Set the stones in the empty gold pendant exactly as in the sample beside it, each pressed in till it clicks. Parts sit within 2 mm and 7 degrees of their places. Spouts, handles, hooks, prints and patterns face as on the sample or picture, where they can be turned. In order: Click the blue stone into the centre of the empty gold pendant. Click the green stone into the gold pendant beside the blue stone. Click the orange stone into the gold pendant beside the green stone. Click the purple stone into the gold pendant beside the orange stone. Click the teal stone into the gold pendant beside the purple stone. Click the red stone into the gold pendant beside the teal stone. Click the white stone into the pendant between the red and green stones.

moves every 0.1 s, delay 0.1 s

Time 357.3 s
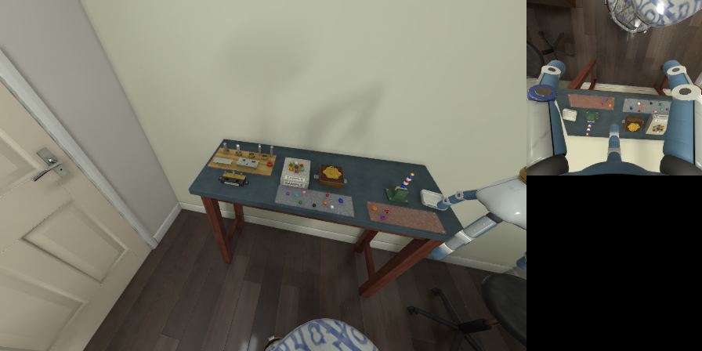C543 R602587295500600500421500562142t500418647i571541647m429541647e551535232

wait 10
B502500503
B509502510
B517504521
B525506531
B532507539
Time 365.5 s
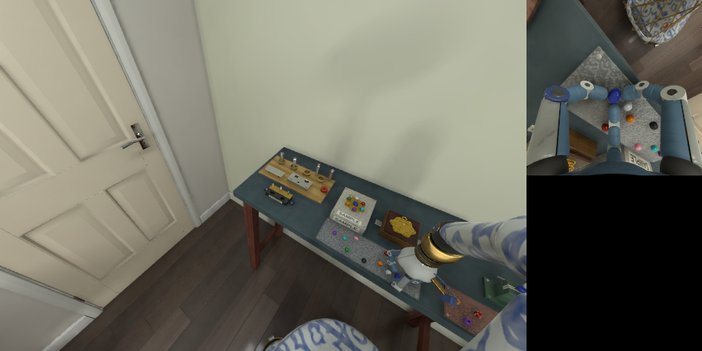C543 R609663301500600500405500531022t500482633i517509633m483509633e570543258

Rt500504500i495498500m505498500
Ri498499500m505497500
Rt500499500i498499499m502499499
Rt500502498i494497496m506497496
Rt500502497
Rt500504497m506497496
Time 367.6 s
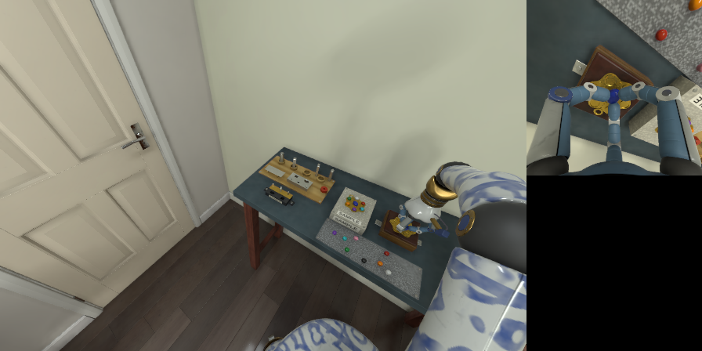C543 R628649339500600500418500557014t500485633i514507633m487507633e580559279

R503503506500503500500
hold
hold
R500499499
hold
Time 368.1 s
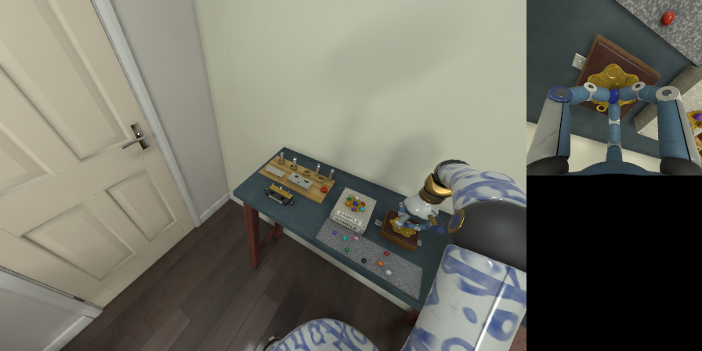C543 R630650342500600500420500560014t500485633i514507633m487507633e581562282

hold
R500503500t500514490i480489484m519488483
R501506499
R501507499t500515489i479489483m520488482
R500507500i479488482
R500507500t500516489i478488481m521487481
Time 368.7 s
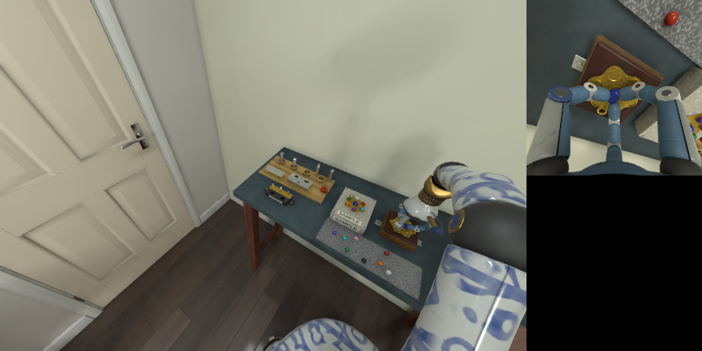C543 R630652341500600500420500560014t500485633i514508633m487508633e582562282

R500508500t500516488i478488480m521486480
hold
Ri477487480m523487480
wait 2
R500505500t500509494i487493491m513493491
R500502500t500499500i499500500m501500500
R500499500i501500500m499500500
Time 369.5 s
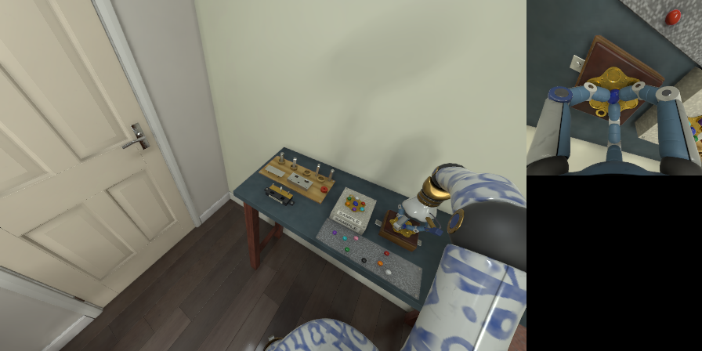C543 R630653342500600500420500560014t500485632i514508633m487508633e582563283

R500496499500500500500t500498500i501501500m498501500
R499491499t500498500i502501500m498501500
R496487498t500497500i502502500m497502500
R485489495500498500500t500498500
R474493492500495500500
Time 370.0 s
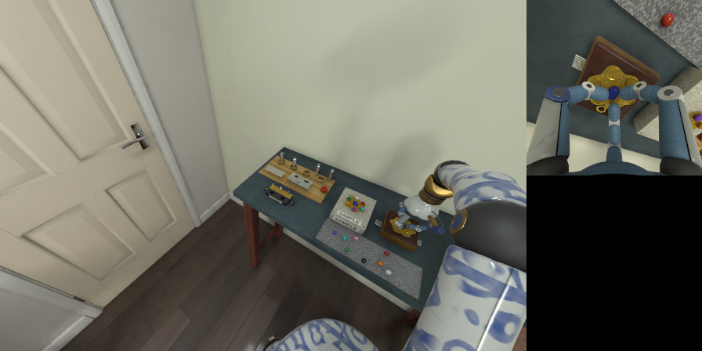C543 R629650341500600500420500560019t500482633i516509633m485509633e581561281

R463497488500493500500
R456499485500493500500
R454499484499493500500
R454500485499492500500
R454501485499492501500
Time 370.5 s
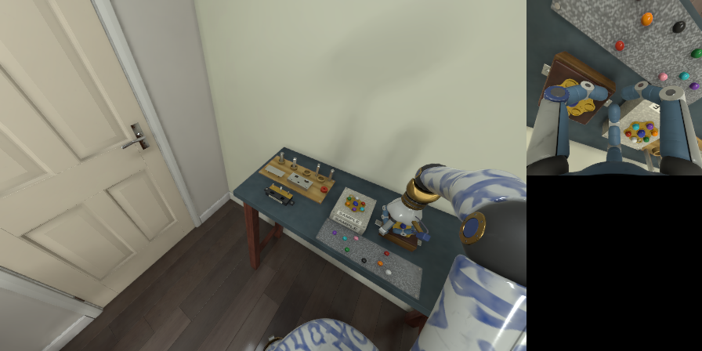C543 R609648335501600501414500551022t500481633i517510633m483510633e570550272

R454502484499492501500
R454506485500492500500
R456510486500492500500
R464515488499493501500
R473520491499493501500
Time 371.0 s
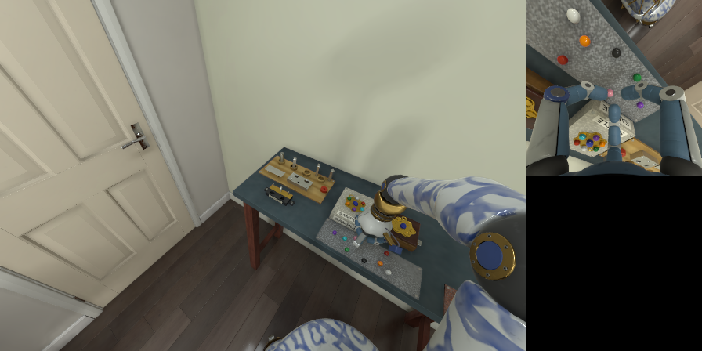C543 R584651327501600501407501537022t500481633i517510633m483510633e560543263

R485519495500493501500
R494514498500494501500
R499508499
hold
hold
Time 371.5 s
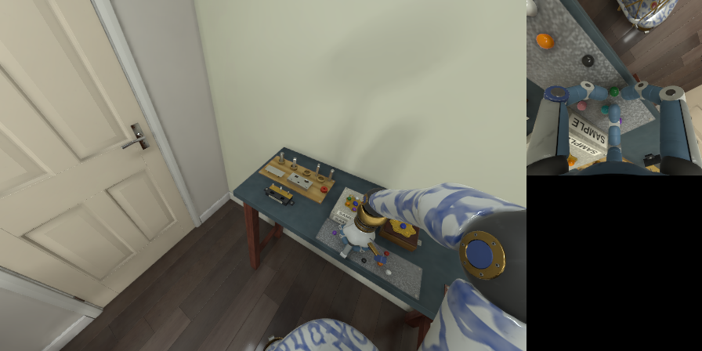C543 R576659324500600500404500526022t500481633i517510633m483510633e559544265

R500499500
hold
hold
R500506500t500506500i495497499m505497499
R500512501
R500509501
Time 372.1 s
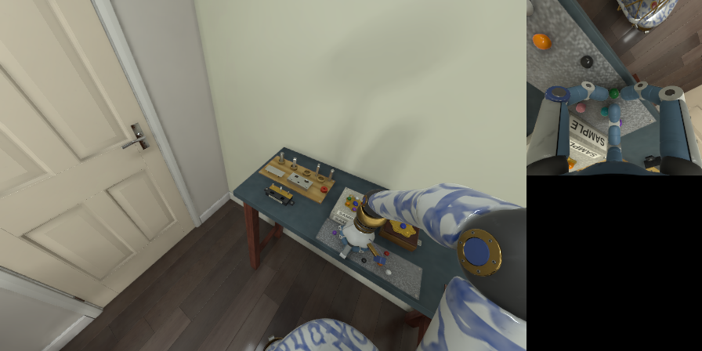C543 R576661324500600500404500527018t500484633i515509633m485509633e560544266

Rt500504500i496497500m504497500
Rt500499500i500500501m504498500
Ri501500500m504498500
Rt500502498i497498498m502499498
Rt500504498i494497497m504498497
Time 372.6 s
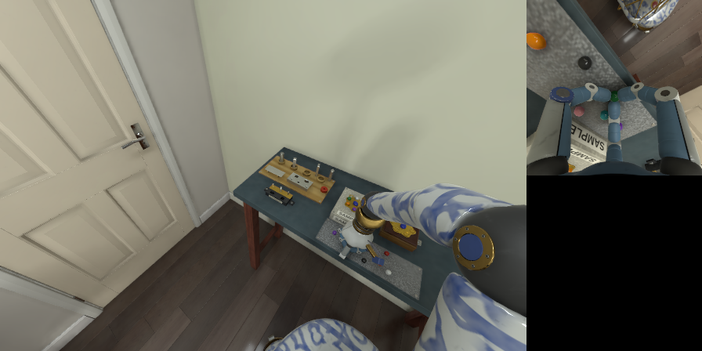C543 R576663325500600500404500527010t500486633i513507633m490506633e560545267

Ri494497497
Rm504498497
R500499500t500504498i494497496
R501494500m505497496
R504487502t500505497i493496495m506497495
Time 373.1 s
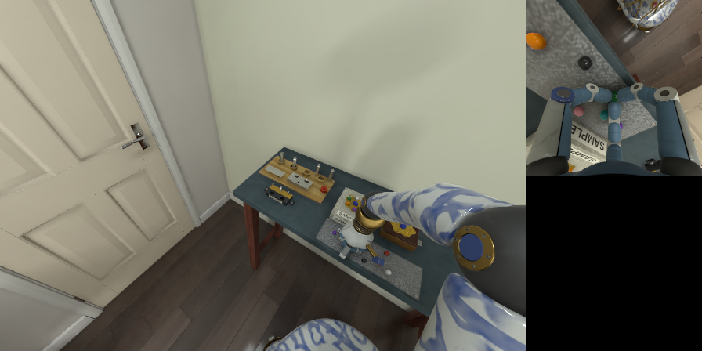C543 R576662324500600500404500527009t500487632i512507633m490506632e560545267

R511480505i492495494e497497495
R520477509t500506497i491495494m507496495
R530479515t500506496i491494493m508496494
R539484519
R544489521t500507495i489493492m510495493
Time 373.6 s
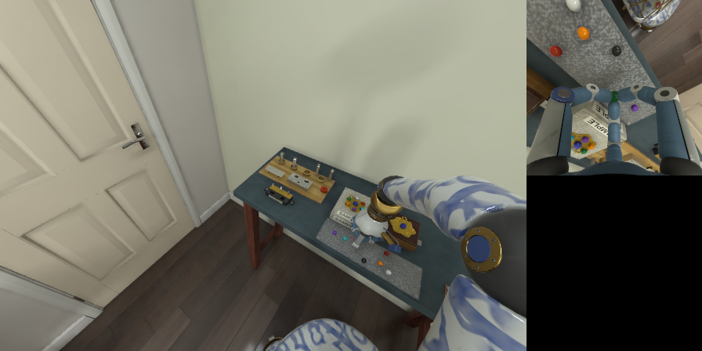C543 R587652330499600500404499527009t500488632i512507633m490506632e561544266

R545493521t500508494i488493491m510495492
R546497521m511494492
R546499521t500509494i487492490m511494491
R545500521m512494491
R544500520t500509493i486492489
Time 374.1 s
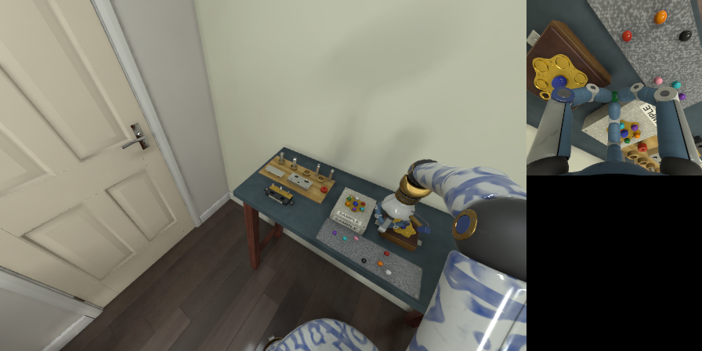C543 R612649341499600499404499526009t500488632i512507633m490506632e572553276

R540500518
R534500516
R524502511
R515504507
R506502503
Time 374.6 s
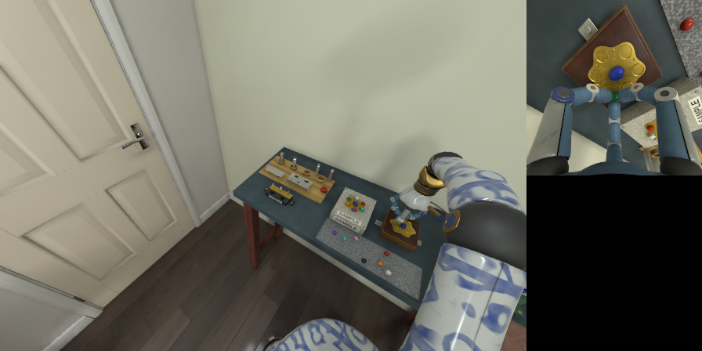C543 R630649349499600499404500527009t500488632i512507633m490506632e584566284

R501500501
hold
hold
R501504499501500500500t500514490i481489483m518491485
R502508499t500515489i480488482m519490484
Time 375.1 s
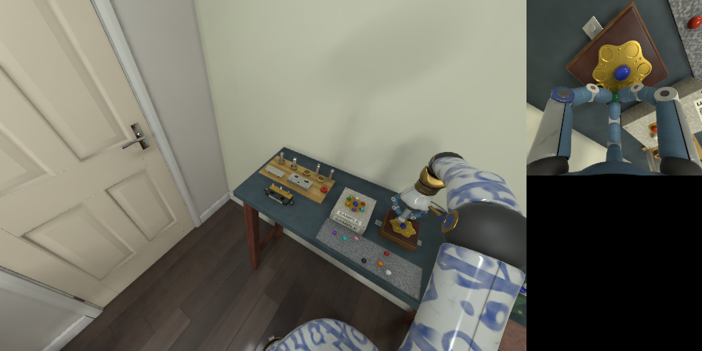C543 R631650349500600500404500526009t500488632i512507633m490506632e585567285

R502508500i479488481m519490483
R500508500t500515488i479487480m520489482
R500507499t500516487i478487479m520489481
R500508500
R500509500
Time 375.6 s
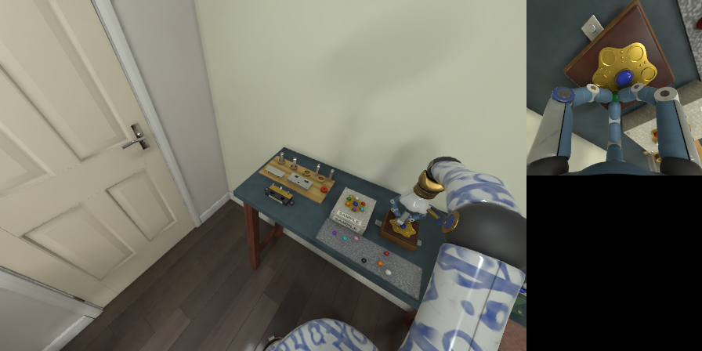C543 R631653349500600501404500526009t500488632i512507633m490506632e586568286

hold
hold
R500505500t500508494i488493491m511494492
R500502500t500500501i499500500m501500500
R500499500t500499500i501500500m499500500
R499496500t500498500i501501500m498501500
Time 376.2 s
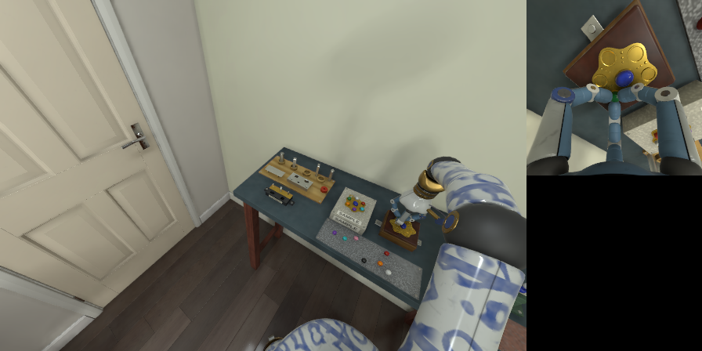C543 R631653349500600500404500526009t500488632i512507632m490506632e586568286

R499491499t500497500i502501500
R497487496t500495500i504502500m496503500
R490489487t500495500m495503500
R481494477
R473497469e478470478
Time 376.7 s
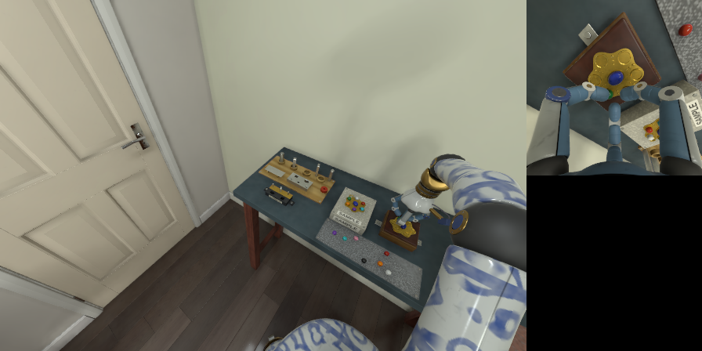C543 R628649345500600501404500527019t500482632i516509632m485509632e584564282

R469498463
R467500460499500500500
R467502460
R467505461
R468509462
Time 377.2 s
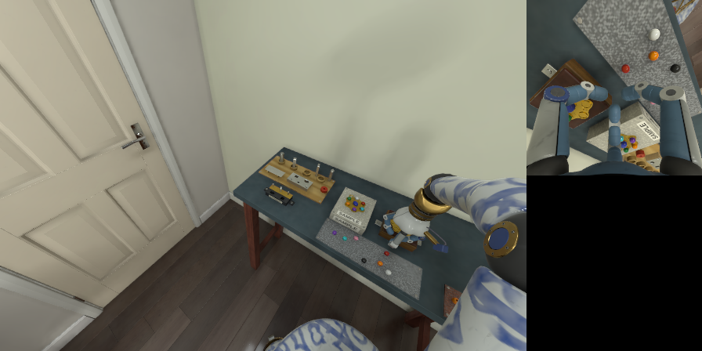C543 R611649325500600501404500527021t500481632i516510632m484510632e572548268

R474515468
R481520476
R489520487
R495515495
R499508498
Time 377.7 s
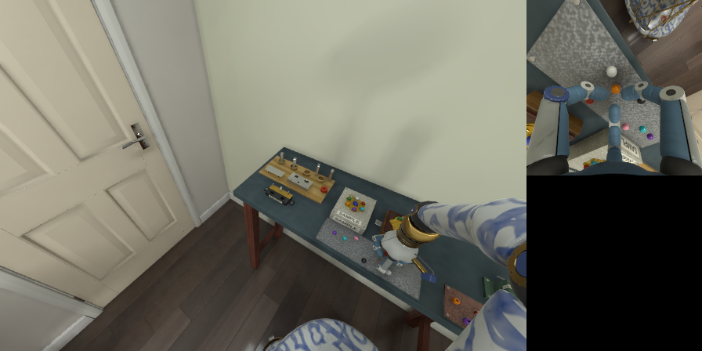C543 R600658312500600501404500527021t500481632i516510632m484510632e566543260

R500502499
hold
hold
R500506501t500503500i498499500m502498500
R499511502t500505500i496497500m504497500
R499508501
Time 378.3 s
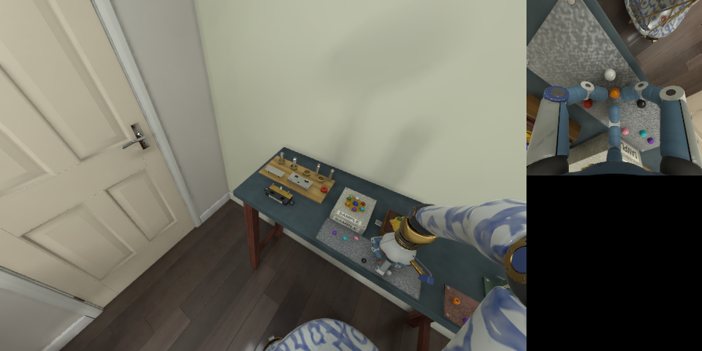C543 R599661312500600500404500527021t500482632i516510632m484510632e567544261

Rt500504500i496497500m504498500
Rt500503500i496498500m504498500
Rt500503500i496498500m504498500
Rt500499500i500500499m504498500
Rt500502498i495497496m504498497
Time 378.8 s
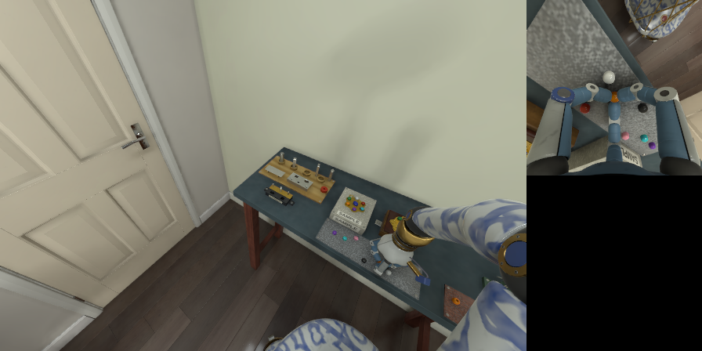C543 R599663312500600500404500527009t500487632i512507633m489507633e567544262

hold
Rt500504498i494497497m504498497
R500499500i494497497m504497497
R501493501t500505498i493496496m505497496
R503486504500499500500t500505497m506496495
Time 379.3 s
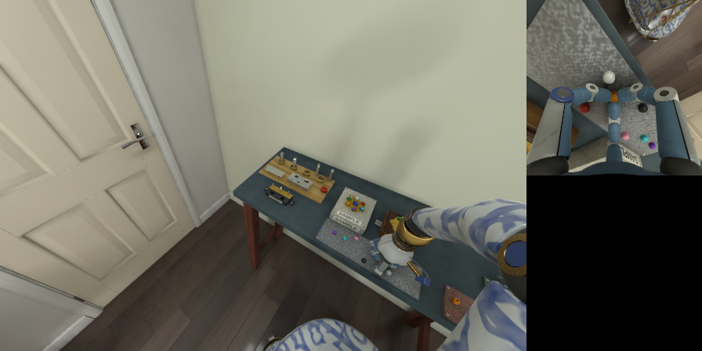C543 R599662312500600500404500527009t500487632i511506633m489506633e567544262

R508479511500497500500i492495495m507496495
R514476520500495500500t500506496i492494494m508496494
R522479530500494500500
R528485539500494500500t500507496i490494493m509495493
R531491543500494500500t500508495i490493492m510495492
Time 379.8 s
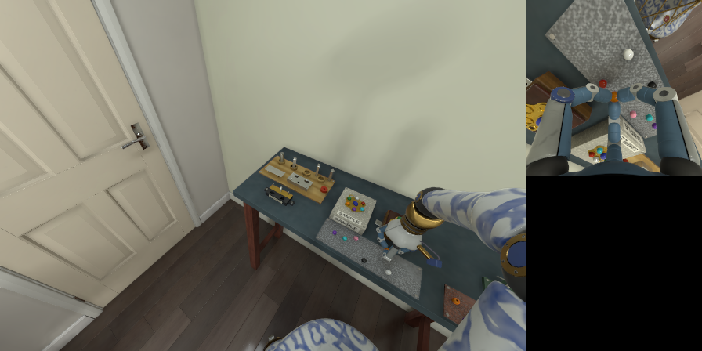C543 R606652321500600500402500520009t500487632i511506633m489506633e569545263

R531495543500495500500i489493492m511494492
R528498539501495500500t500509494i488492491m511494491e517526529
R524500533501494500500i488492490m512493491
R517502523501495499500t500510493i487491489m513493490
R511503514501496499500
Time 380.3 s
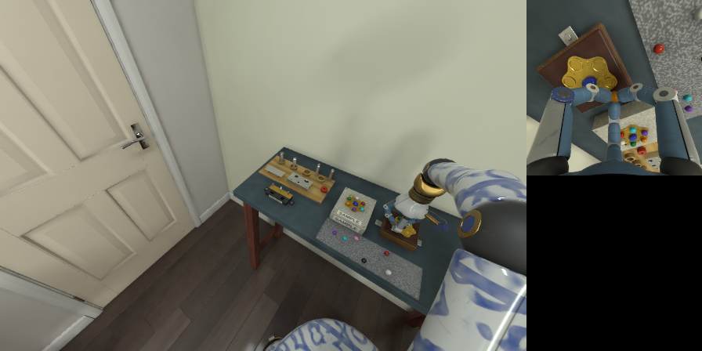C543 R621649342499600499400499509009t500488632i511507633m489506633e579558279

R505502507t500508494i489492491m511494491
Rt500507495i491493493m509495493
hold
hold
R500504500t500510493i486491489m513493489
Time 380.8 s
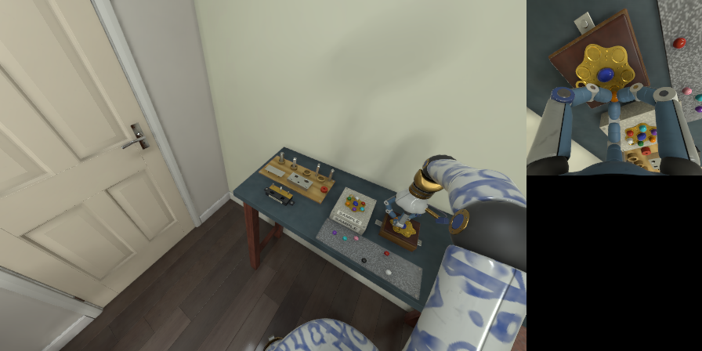C543 R624650346500600500400500506009t500487632i511506633m489506633e582562282

R500508501t500512492i485490487m515492488
R500509501t500512491m515491487
R500507500i484489486
R500508499t500512491i483488485m516490486
R500509501t500514490i481487483m518489484
